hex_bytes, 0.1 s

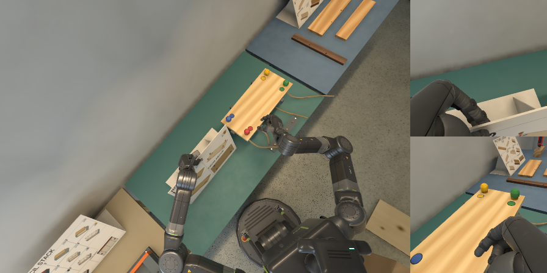R 144 1049 407, -61 74 28, 43 0 91, 17, tips 15 24 125, 15 69 126, 7 44 74, -10 41 66, -22 39 60. L -171 1013 225, 44 86 25, 79 -24 -56, 0, tips 15 -39 124, 23 -50 125, 8 -51 124, -10 -43 56, -22 -42 51. Base. Camera 2162, -12 94 32, 99 13 0

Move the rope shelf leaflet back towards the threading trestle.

800800800800800800D2D8008008008008008008008008008008008008008008007F77FC80A800800800FF0800800800800800800800800800800800800800800800800800800
